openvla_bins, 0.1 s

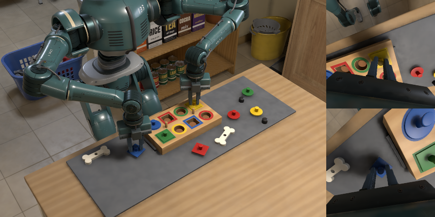R -97 136 1441, 2 76 65, 96 -18 19, 27. L 120 -28 1584, 2 76 65, 100 -4 2, 16. Base. Camera 1073, -2 -76 -65

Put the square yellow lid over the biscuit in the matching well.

128 128 128 128 128 128 28 128 128 128 128 128 128 69 128 128 128
